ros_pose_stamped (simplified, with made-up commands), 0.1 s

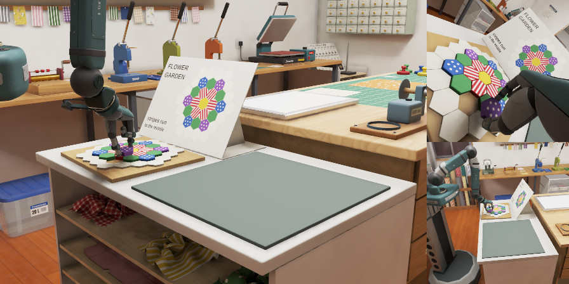R 382 272 62, 11 3 -99, 74 67 10, 25, tips 15 19 125, 15 72 126, 7 44 65. Base. Camera 137 -961 399, 36 90 -25, 92 -38 -1
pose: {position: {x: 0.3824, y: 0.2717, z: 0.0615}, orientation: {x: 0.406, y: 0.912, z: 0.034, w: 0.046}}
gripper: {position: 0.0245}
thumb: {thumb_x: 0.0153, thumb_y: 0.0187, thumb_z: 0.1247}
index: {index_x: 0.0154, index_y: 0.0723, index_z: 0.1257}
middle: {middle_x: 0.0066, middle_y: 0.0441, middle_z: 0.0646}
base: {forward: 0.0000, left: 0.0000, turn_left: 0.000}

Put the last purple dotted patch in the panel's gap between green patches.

pose: {position: {x: 0.3616, y: 0.2958, z: 0.0574}, orientation: {x: 0.374, y: 0.925, z: 0.043, w: 0.044}}
gripper: {position: 0.0089}
thumb: {thumb_x: 0.0160, thumb_y: 0.0266, thumb_z: 0.1237}
index: {index_x: 0.0157, index_y: 0.0656, index_z: 0.1242}
middle: {middle_x: 0.0066, middle_y: 0.0436, middle_z: 0.0653}
base: {forward: 0.0001, left: 0.0000, turn_left: 0.000}
